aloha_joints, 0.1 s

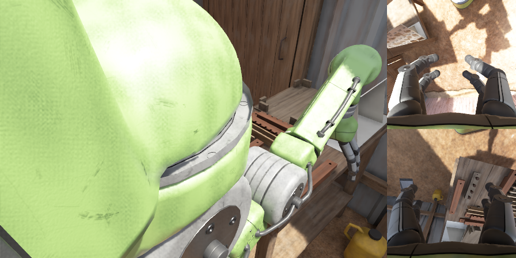R joints 15 5 84 26 115 153 19, 542 -321 266, 0 0 -100, 15 99 0, 126, tips 18 -74 147, 18 74 147, -18 74 147, -18 -74 147. L joints 56 -12 31 98 122 162 15, 313 444 103, 16 -15 -98, -71 67 -22, 49, tips 18 33 146, 18 -32 147, -18 -32 147, -18 32 147. Torso joints 791. Base. Camera -4 -295 722, 67 45 -59, 51 -86 -7
[0.981, -0.211, 0.533, 1.710, 2.125, 2.831, 0.254, 0.39, 0.018, 0.033, 0.146, 0.018, -0.032, 0.147, -0.018, -0.032, 0.147, -0.018, 0.032, 0.147, 0.263, 0.092, 1.462, 0.450, 2.013, 2.674, 0.332, 1.00, 0.018, -0.074, 0.147, 0.018, 0.074, 0.147, -0.018, 0.074, 0.147, -0.018, -0.074, 0.147, 0.791, 0.000, 0.000, 0.000]

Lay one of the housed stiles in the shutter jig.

[0.982, -0.201, 0.526, 1.704, 2.129, 2.826, 0.257, 0.39, 0.018, 0.033, 0.146, 0.018, -0.032, 0.147, -0.018, -0.032, 0.147, -0.018, 0.032, 0.147, 0.257, 0.095, 1.459, 0.448, 2.010, 2.674, 0.337, 1.00, 0.018, -0.074, 0.147, 0.018, 0.074, 0.147, -0.018, 0.074, 0.147, -0.018, -0.074, 0.147, 0.791, 0.003, 0.009, -0.016]
